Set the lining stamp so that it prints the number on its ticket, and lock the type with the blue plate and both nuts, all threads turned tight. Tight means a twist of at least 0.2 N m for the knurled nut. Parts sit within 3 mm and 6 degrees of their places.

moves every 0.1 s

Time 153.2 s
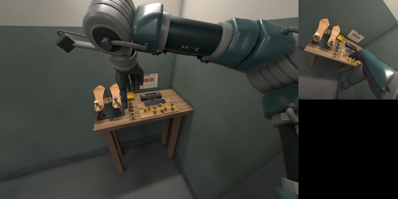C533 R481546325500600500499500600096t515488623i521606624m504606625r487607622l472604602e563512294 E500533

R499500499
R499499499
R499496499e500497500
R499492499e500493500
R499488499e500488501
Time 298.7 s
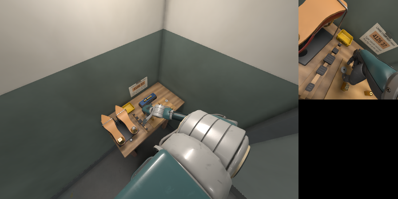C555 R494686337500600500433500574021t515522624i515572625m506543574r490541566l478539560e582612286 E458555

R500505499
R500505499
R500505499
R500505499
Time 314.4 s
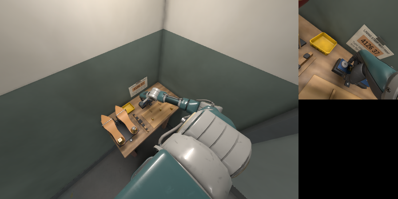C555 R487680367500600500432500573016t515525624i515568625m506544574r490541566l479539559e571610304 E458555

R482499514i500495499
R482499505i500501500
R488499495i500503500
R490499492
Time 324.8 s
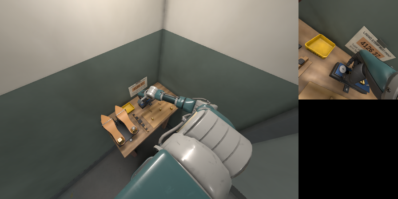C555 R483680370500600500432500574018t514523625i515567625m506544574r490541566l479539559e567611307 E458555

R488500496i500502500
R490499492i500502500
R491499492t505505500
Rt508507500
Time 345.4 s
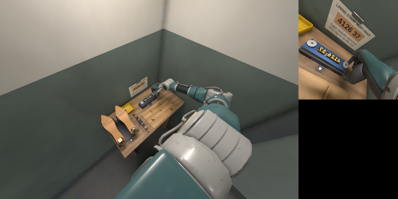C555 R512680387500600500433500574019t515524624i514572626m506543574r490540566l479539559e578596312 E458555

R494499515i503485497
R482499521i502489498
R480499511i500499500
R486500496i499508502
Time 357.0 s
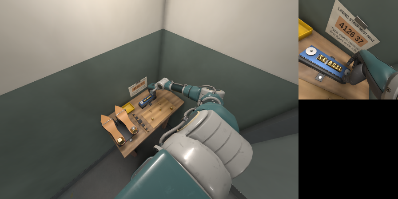C555 R504680388500600500432500574020t515521625i515569625m506543574r490540566l479539559e572597317 E458555

R517499484
R516499494t498500500
R512499503t496498500
R511499506
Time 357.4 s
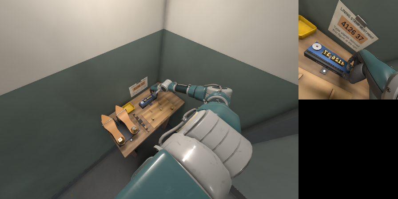C555 R509680386499600500432500574018t517526624i516574626m506543574r490540566l479539559e577593316 E458555

R510499504i499495499
Ri499493499
Ri500491499
Ri500490499
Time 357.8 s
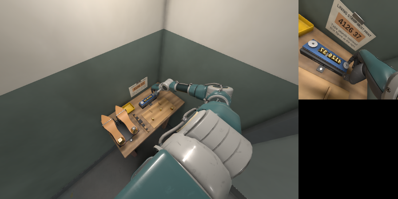C555 R511680387499600500433500574019t515525624i514575626m506543574r490540566l479539559e577592315 E458555

Ri501488499
R505500498i501487498
R510500499i501486498
R503500509i501486498
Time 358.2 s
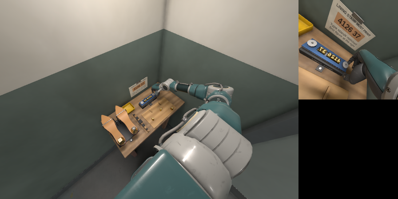C555 R513680387499600500433499574019t515525624i514574626m506543574r490540566l479539559e578591315 E458555

R488500522i502485497
R478499518i501496499
R482499502i500506501
R490499490i499508502
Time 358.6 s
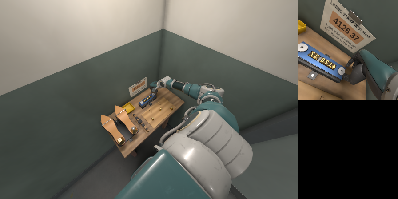C555 R508680393500600500432500574015t512523624i516563624m506543574r490540566l479539559e571596318 E458555

R492499487i499506501
R490499488t506501501
R487499488t510501501
R494500482t513502501
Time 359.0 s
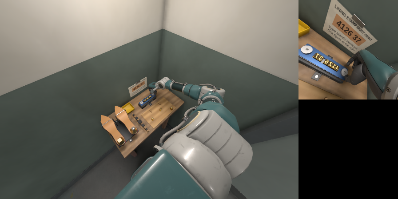C555 R505680391501600500432500574020t504521624i515568625m506543574r490540566l479539559e571596317 E458555

R506501474t517505501
R513501479t516507500i500501500
R515499495t501502500
R512499504t495500500
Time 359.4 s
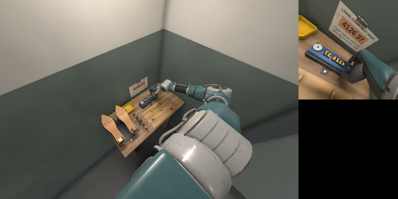C555 R509680385500600500432500574017t521526625i516571626m506543574r490540566l479539559e577593316 E458555

R511500506t494499500i499498500
R511499505
Ri498495499
R504500499i499492499
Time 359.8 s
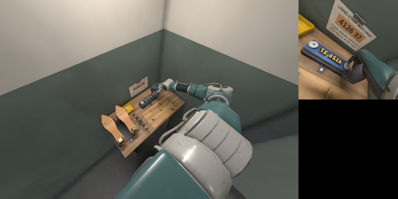C555 R511680387499600500432500574020t515525625i515576626m506543574r490540566l479539559e578592316 E458555

Ri499490498
Ri500489498
R504499497i501489498
R508499499i502488498
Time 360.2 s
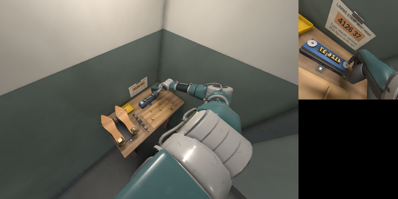C555 R512680387500600500433500574019t515525625i514574626m506543574r490540566l479539559e577592316 E458555

R501499509i502488498
R487500521i502488498
R479499518
R483499502i500503501
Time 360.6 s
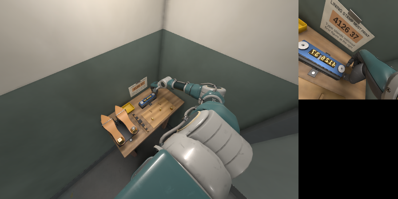C555 R508680394500600500433500574013t515524625i516561624m506543574r490540566l479539559e571595318 E458555

R490499490i499507502
R492499487i499507501
R490499489t506504499
R488499489t508504500
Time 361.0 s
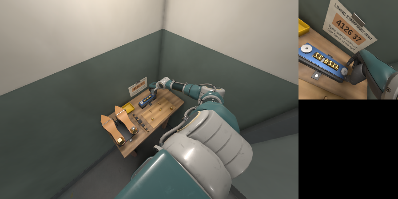C555 R506680391501600500432500574020t508521624i515569625m506543574r490540566l479539559e571596318 E458555

R494499483t511505499
R505498476t514508500
R514498482t511509499
R516499494t500501500
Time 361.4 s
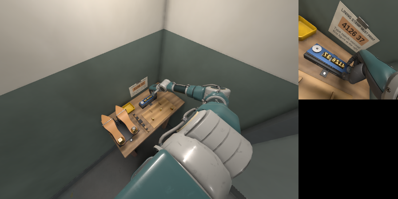C555 R508680385500600500432500574015t519527624i515569625m506543574r490540566l479539559e577594316 E458555

R512499503t496498500
R511500506e501493504
R511500506i498497500
Ri498495500
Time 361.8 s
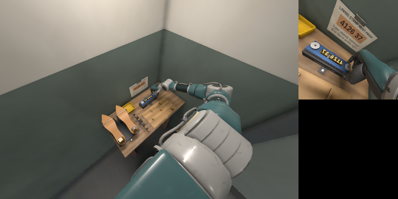C555 R511680387499600500432500574019t516525624i515575626m506543574r490540566l479539559e578591317 E458555

Ri499492499
Ri500490499
Ri501495499
Rt499498501i501498500m500500502
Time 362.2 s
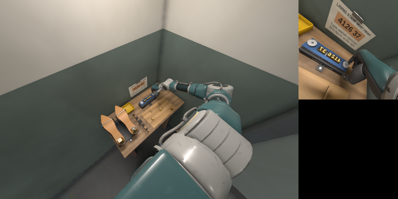C555 R512680387500600500433500574019t516525624i514574626m506543574r490540566l479539559e577591316 E458555

Rt499489502i501508501m500502515
Rt499476502i503520501m499520539
Rt500469499i505524499m499543546
Rt501475497i508521497m500554531
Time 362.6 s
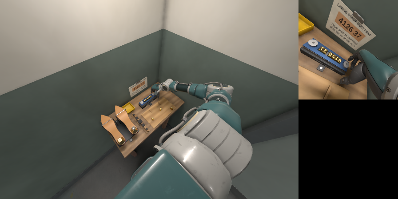C555 R512680387500600500433500574063t515501626i517594627m505563615r490540566l479539559e577591317 E458555

Rm502541511
Rm501523501
Rm501509499
hold
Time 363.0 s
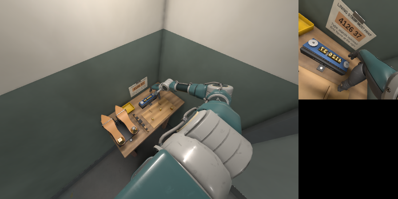C555 R512680387500600500433500574096t515488623i523606624m506605626r490540566l479539559e577591317 E458555

Ri501500500
hold
hold
R495498500500490499500t499508501i500494501m500496500
R490498503500480499500t499514501i500489501m500491500
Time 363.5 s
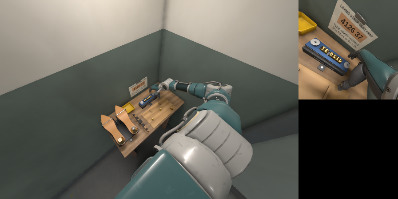C555 R510680387501600500426501567094t515493624i524601625m506603625r490540566l479539559e576591318 E458555

R489497505500474500500t500515501i500486500m500487500
R493498501500471500500t500513500i500489500m500488500
R497497499501472501500t500513500i500489500m500488500
R499499498501482501500t500514500i500487500m500488500
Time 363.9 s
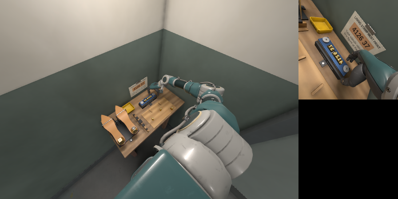C555 R508680388500600500407500536060t515511624i524585625m506587625r490540566l479539559e570595319 E458555

Rt500513500i500488500m500488500
Ri500490500m500488500
Rt500502500i500495500m500495500
Rt500502500i500497500m500495500
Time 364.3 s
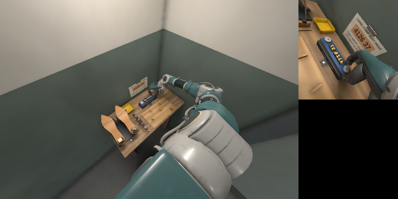C555 R508680388500600500406500533037t515521624i524572625m506574625r490540566l479539559e569596319 E458555

Ri500498500m500499500
R500499498t500499500i500499500
Rt500502500i500499500m500499500
Rt500501500i500501500m500498500
R500499498t500501500i500501500
R500499497t500503500i500496500m500497500
Rt500505500i500495500m500495500
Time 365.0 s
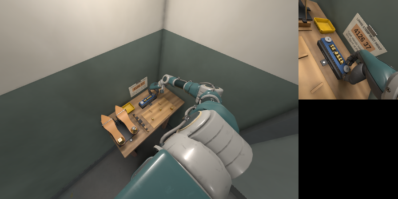C555 R508680388500600500406500534032t515524624i524570625m506571625r490540566l479539559e569596319 E458555

Ri500495500
Rt500504500i500495500m500495500
Rt500504500i500495500m500495500
Rt500504500i500495500m500495500
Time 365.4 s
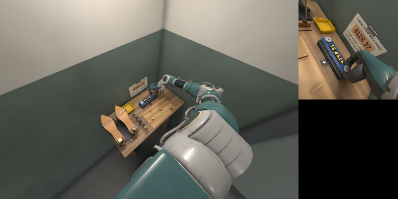C555 R508680388500600500406500534021t515528625i524564626m506564626r490540566l479539559e570596319 E458555

Rt500502500i500499500m500498500
Rt500507498i499496499m500497499
Rt501518494i498491497m500493496r500500497l500500498
Rt503526490i498487495m499488494
Ri498487495r500500497l501500497
R499499499t502525490i498486495m499487495r500500497
